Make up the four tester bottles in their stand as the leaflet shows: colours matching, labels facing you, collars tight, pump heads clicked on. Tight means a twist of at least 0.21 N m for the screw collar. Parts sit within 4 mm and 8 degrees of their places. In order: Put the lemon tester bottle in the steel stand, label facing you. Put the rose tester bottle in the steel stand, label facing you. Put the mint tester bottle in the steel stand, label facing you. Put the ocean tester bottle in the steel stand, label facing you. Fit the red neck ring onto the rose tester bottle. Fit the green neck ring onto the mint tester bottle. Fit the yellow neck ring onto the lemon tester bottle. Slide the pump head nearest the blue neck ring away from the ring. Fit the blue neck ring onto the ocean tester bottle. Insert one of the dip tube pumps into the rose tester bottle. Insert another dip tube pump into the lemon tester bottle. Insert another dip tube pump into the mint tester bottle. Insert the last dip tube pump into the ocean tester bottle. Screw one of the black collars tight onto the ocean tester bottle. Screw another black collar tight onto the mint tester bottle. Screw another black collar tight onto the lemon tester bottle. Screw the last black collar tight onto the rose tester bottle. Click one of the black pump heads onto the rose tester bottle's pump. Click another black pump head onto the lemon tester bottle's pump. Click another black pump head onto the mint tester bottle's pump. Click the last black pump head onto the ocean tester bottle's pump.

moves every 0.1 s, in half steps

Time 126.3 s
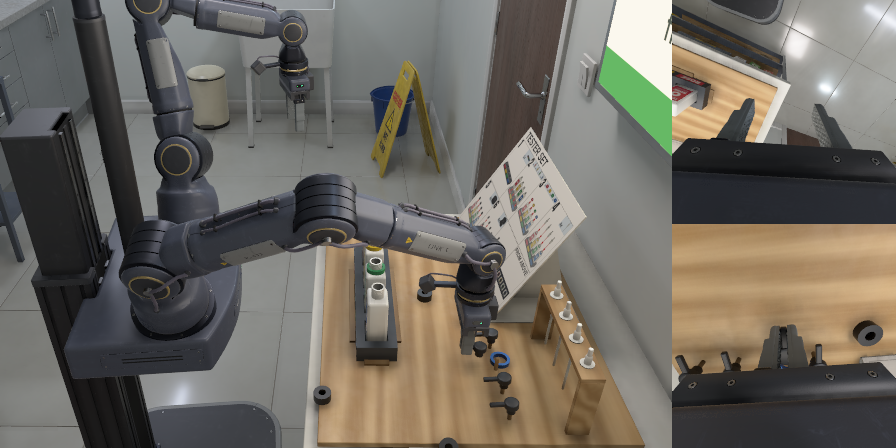C533 R557717478500600500502500600007e492624455 L471657612500600500468500595067e395583604

R446512497
R463520498
R481518498
R492510500
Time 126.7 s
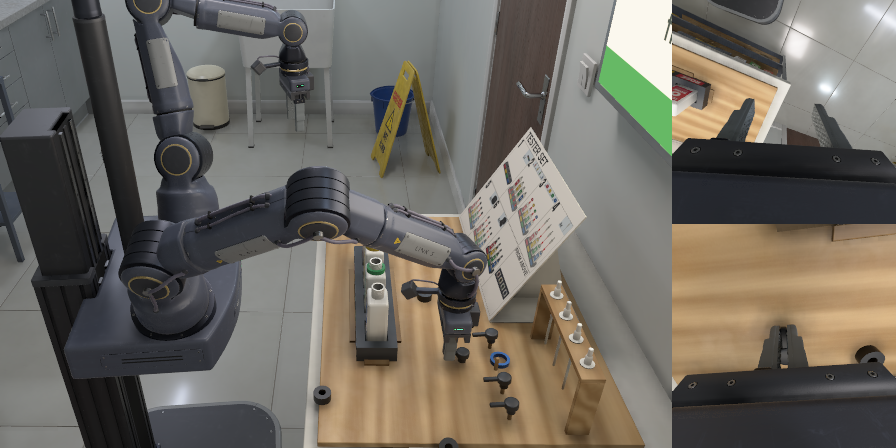C533 R551721477499600500501500600007e490620453 L471657612500600500468500595067e395583604

R498504500
hold
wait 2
R498500498
R498506498
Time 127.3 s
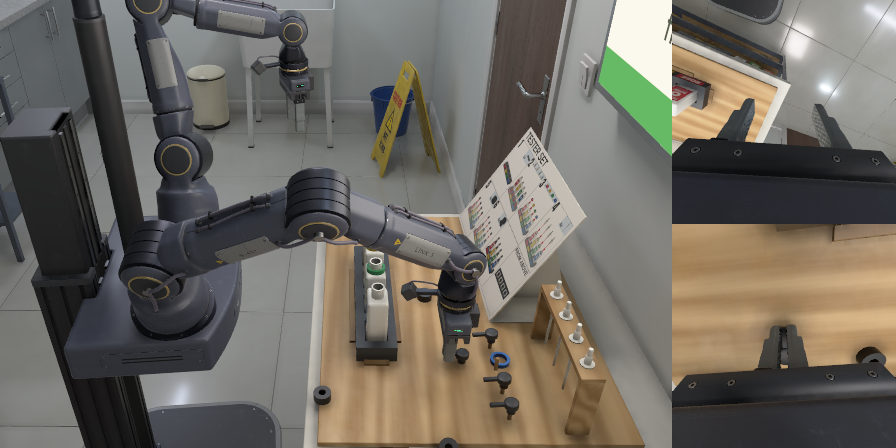C533 R551721477499600500501500600007e490620453 L471657612500600500468500595067e395583604

hold
R500502500
hold
R498500500
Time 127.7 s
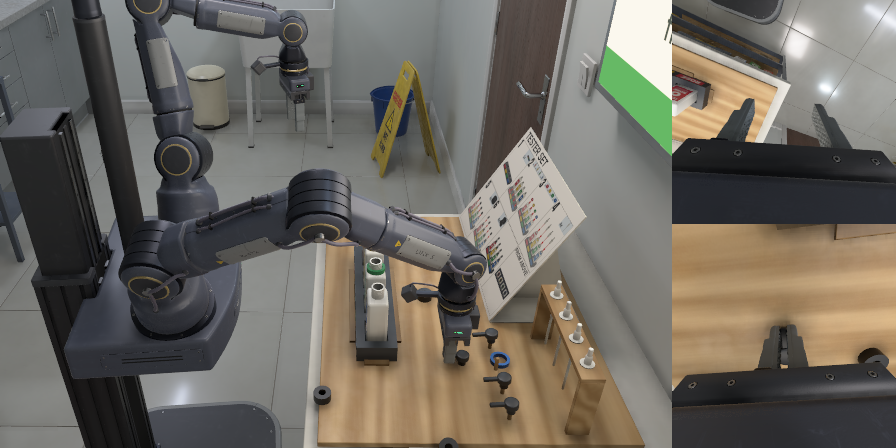C533 R551722477499600500502500600007e490621453 L471657612500600500468500595067e395583604

hold
R498498500500500500515
hold
hold
R498500498
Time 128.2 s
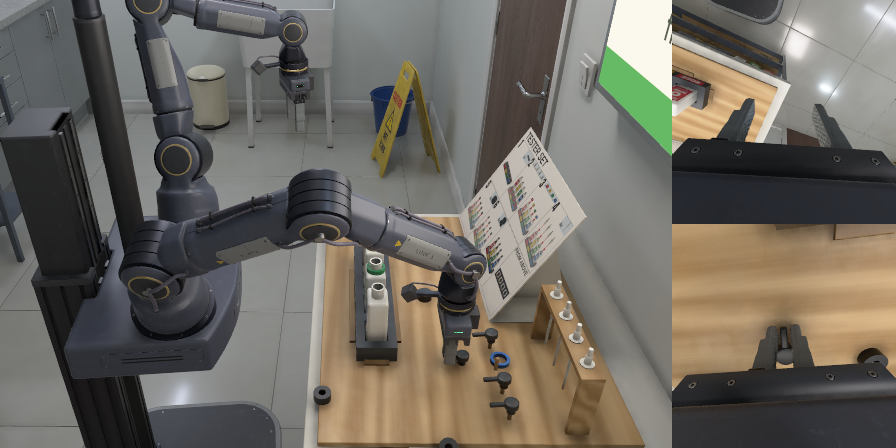C533 R551722477499600500502500600022e490621453 L471657612500600500468500595067e395583604

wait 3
R498498500
hold
hold
R498478500500498500500
R500456500500492498525
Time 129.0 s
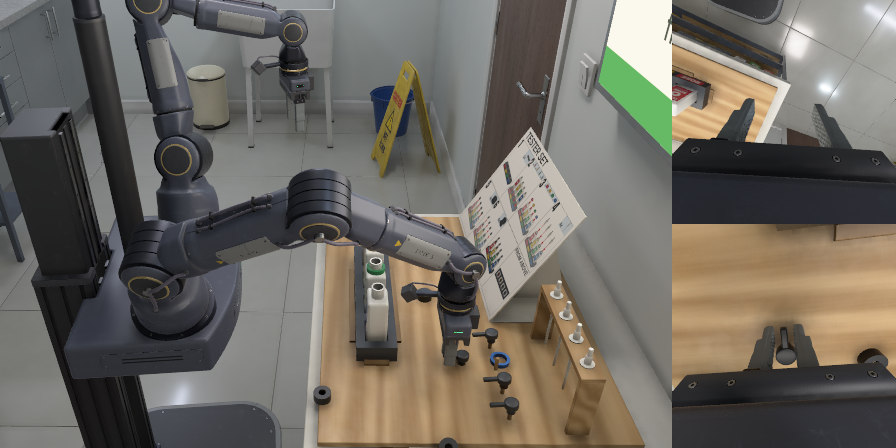C533 R551721477499600500501500600022e490620453 L471657612500600500468500595067e395583604

R508442500501470494500
R518442500500450492500
R538454498502438489500
R555474500504436489500e513530485
